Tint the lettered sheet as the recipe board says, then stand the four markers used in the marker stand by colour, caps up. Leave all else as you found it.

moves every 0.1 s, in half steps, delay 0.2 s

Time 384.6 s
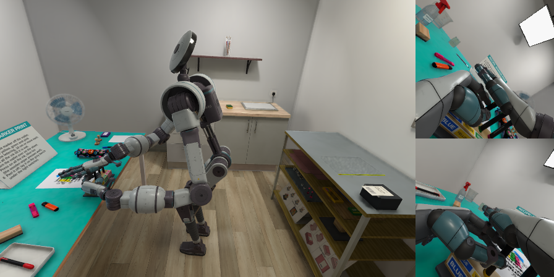C525 R331685485463591480418458462036t573628592i538678619m506689626e413666614 L343677492466500594594502534007t520457653i534430655m509430655e498679464

R498540501
R499540504
R495540504
R491540503
hold
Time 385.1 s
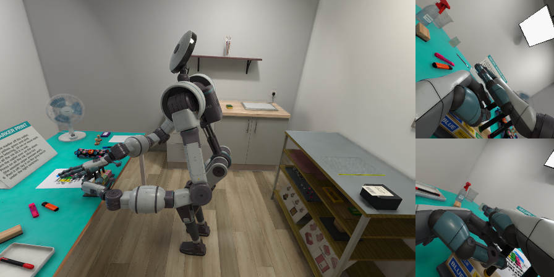C525 R332685485463591479418458462036t573628592i538678619m506689626e413666614 L343677492466500594594502534007t520458653i534431655m509431655e498679464

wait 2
R494534502 Lt501495499i499503499m500503499
R494526502 Lt501500500i500500501m500501500
R494508502 Lt500501500i500499500m500499500
R494490502e507506508
R495470510 L500500500t500501499i500499499m500499499
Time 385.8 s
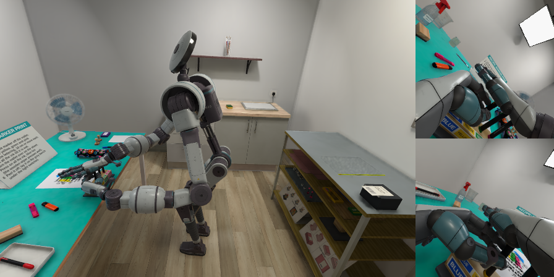C525 R331685485463590479418458462036t573628592i538678619m506689626e414666614 L343677492466500594594502534009t520459654i534430655m509430655e498679464

R499456523496502506500 L503500495t500501500i500498500m500498500
R505458547497504503500 L507498483t500505500i500495500m500495500
R506470570498506501500e509500558 L511498471t501505500i500493500m500493500
R505480591500508500500e512500576 L514496460t501502500
R504488606500508500500e520502586 L517496455t501499500
